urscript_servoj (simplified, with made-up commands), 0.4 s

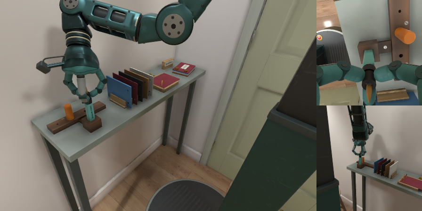R joints -36 23 76 39 -111 78, 365 290 116, 0 0 -100, 86 -51 0, 16, tips 0 -16 136, 14 8 136, -15 8 136. Torso joints 830. Base. Camera -99 470 412, 56 -61 -55, -70 -71 8
servoj([-0.6328, 0.3950, 1.3263, 0.6875, -1.9408, 1.3574])
rq_move(227)
set_thumb([0.000, -0.016, 0.136])
set_index([0.014, 0.008, 0.136])
set_middle([-0.015, 0.008, 0.136])
set_torso([0.830])
set_base([0.000, 0.000, 0.0000])

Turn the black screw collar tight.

servoj([-0.6312, 0.2290, 1.5709, 0.6324, -1.5068, 2.0209])
rq_move(255)
set_thumb([0.000, -0.013, 0.134])
set_index([0.008, 0.005, 0.132])
set_middle([-0.008, 0.005, 0.133])
